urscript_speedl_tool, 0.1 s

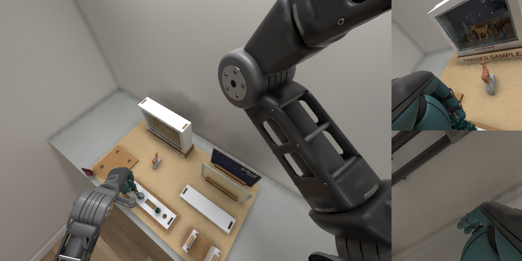R 120 -272 192, -50 -36 79, 21 -93 -29, 96, tips 15 -12 123, 21 106 124, 4 106 125, -13 107 122. L -253 637 169, 0 100 1, 16 1 -99, 15, tips 15 -30 124, 23 -60 125, 6 -61 126, -10 -43 56. Base. Head -36 57. Camera 768, 0 84 54, 100 0 0

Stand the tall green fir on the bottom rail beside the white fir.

speedl(in_tool([0.000, 0.000, 0.000, 0.00, 0.00, 0.00]), a=5) # right
rq_move(0) # right
set_thumb([0.000, 0.000, 0.000]) # right
set_index([0.000, 0.000, 0.000]) # right
set_middle([0.000, 0.000, 0.000]) # right
set_ring([0.000, 0.000, 0.000]) # right
speedl(in_tool([-0.008, 0.014, 0.031, 0.00, 0.00, 0.00]), a=5) # left
rq_move(254) # left
set_thumb([0.000, 0.000, 0.000]) # left
set_index([0.000, 0.000, 0.000]) # left
set_middle([0.000, 0.000, 0.000]) # left
set_ring([0.000, 0.000, 0.000]) # left
set_base([0.000, 0.000, 0.00])
set_head([0.00, 0.00])
